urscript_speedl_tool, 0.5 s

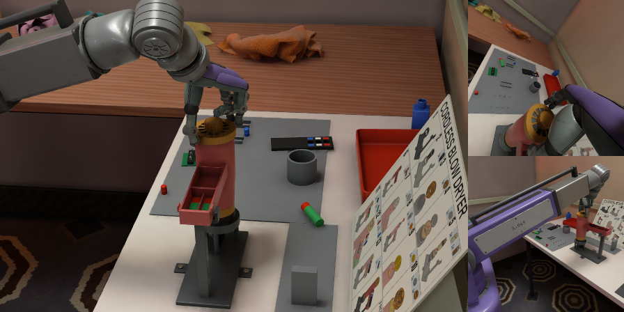R -50 563 1098, 0 100 -1, 68 0 73, 77, tips 15 1 122, 23 93 122, 7 94 123, -9 32 78, -18 32 70. Base. Camera 795, -2 49 87, 100 4 0

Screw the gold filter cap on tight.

speedl(in_tool([0.000, 0.000, 0.000, 0.00, 0.00, -0.02]), a=5)
rq_move(70)
set_thumb([-0.001, 0.009, 0.000])
set_index([0.000, -0.026, 0.002])
set_middle([0.000, -0.008, 0.000])
set_ring([0.000, 0.000, 0.000])
set_little([0.000, 0.000, 0.000])
set_base([0.000, 0.000, 0.000])
